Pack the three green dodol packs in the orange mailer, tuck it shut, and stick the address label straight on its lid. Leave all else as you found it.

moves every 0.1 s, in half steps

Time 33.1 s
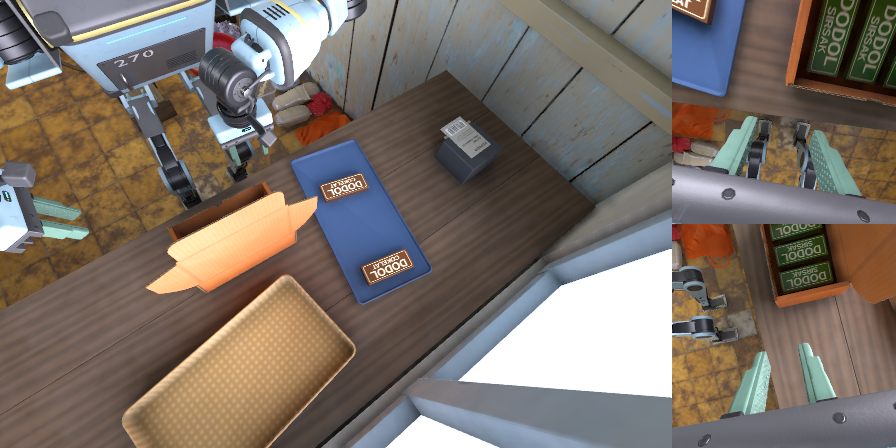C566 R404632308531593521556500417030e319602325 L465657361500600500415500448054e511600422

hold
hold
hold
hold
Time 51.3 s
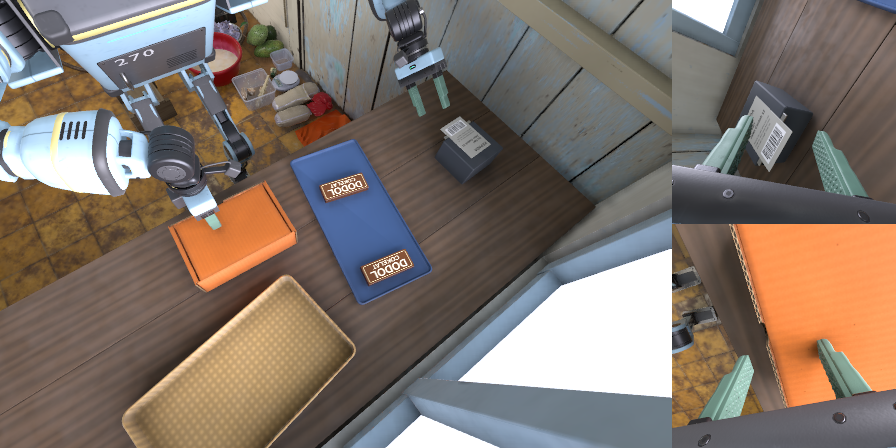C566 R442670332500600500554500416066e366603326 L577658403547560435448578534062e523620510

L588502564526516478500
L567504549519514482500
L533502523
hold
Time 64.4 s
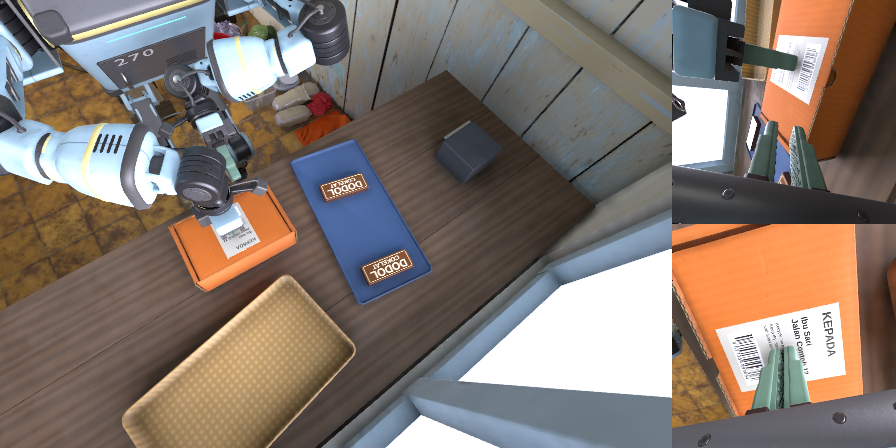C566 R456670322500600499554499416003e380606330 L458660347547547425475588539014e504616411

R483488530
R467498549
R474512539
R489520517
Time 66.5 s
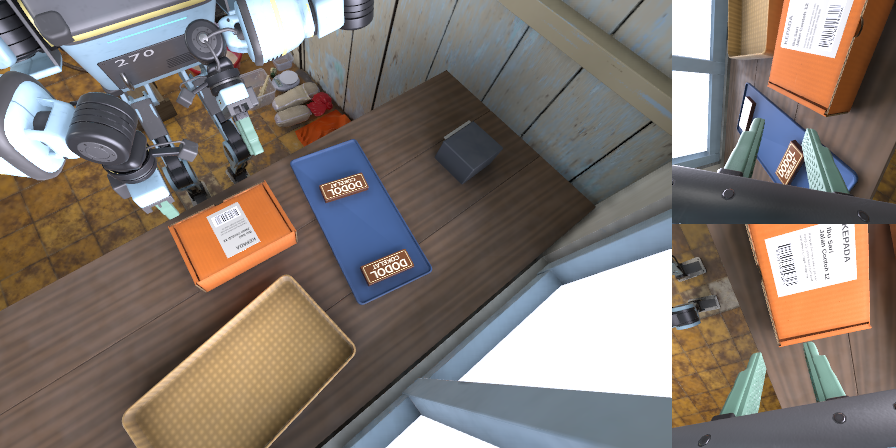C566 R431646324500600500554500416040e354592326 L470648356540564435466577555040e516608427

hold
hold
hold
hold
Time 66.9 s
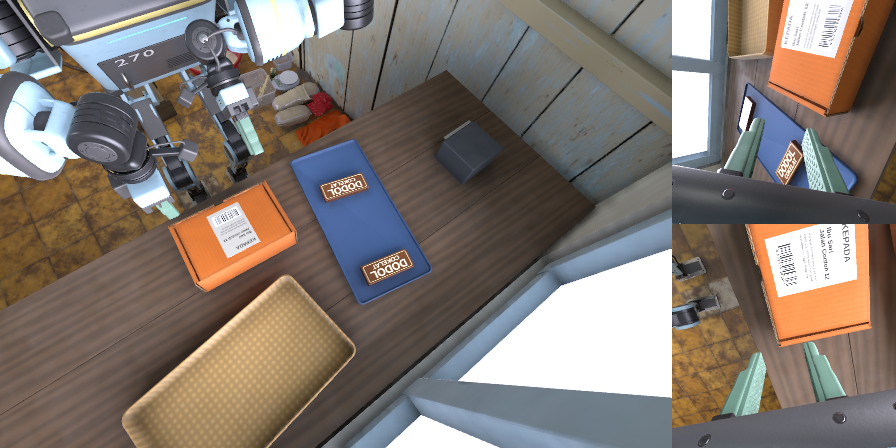C566 R431646324500600500554500416040e355592326 L470648356540564435466577555040e516608427

hold
hold
hold
hold
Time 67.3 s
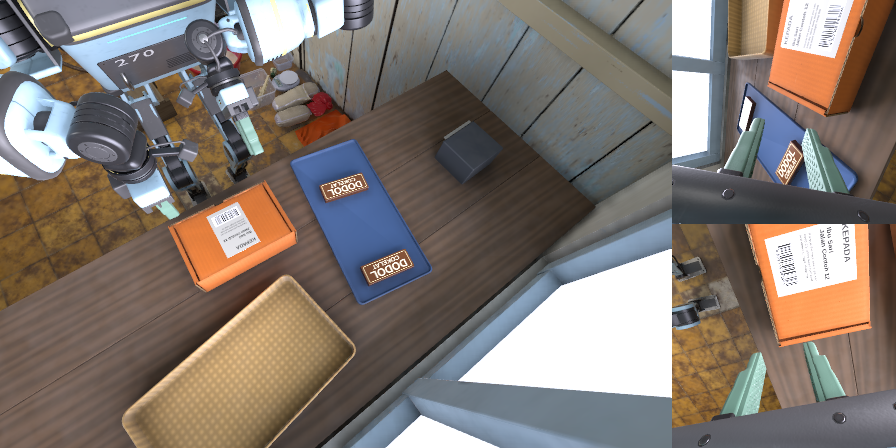C566 R431646324500600500554500416040e355592326 L470648356540564435466577555040e516608427

done
